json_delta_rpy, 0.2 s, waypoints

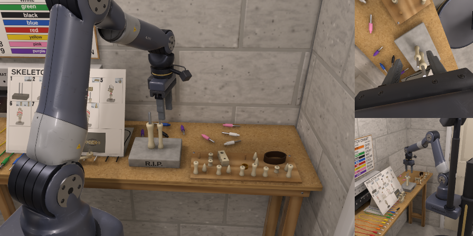R 513 -82 180, 0 -4 -100, -100 -1 0, 57. Base. Camera -329 -404 674, 82 28 -50, 31 -95 -1

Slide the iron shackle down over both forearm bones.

{"arm": {"position": {"x": 9.8, "y": -46.2, "z": 14.5}, "rotation": {"roll": -4.7, "pitch": -0.2, "yaw": 2.5}}, "base": {"forward": 0.1, "left": 0.2, "turn_left": 0.0}}
